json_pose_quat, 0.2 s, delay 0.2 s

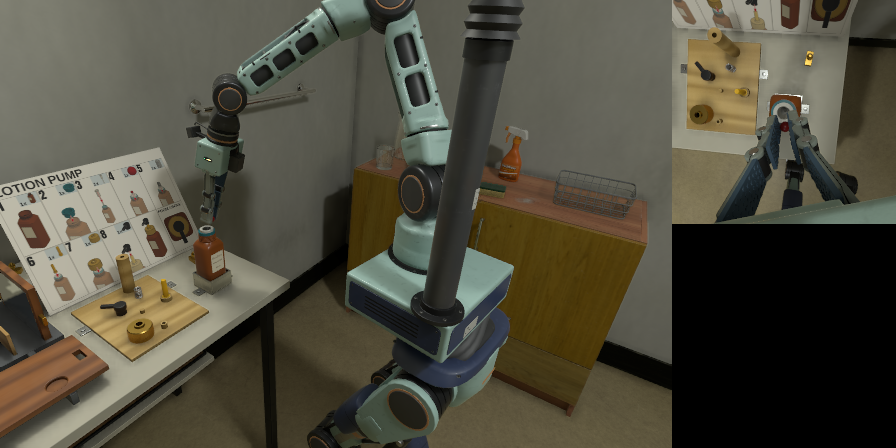R 464 229 205, 22 12 -97, 47 -89 0, 13. Camera -319 672 622, 59 -67 -45, -73 -68 4
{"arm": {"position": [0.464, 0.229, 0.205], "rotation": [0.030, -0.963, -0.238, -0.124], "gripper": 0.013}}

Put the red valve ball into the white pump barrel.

{"arm": {"position": [0.478, 0.236, 0.189], "rotation": [0.029, -0.963, -0.238, -0.123], "gripper": 0.011}}
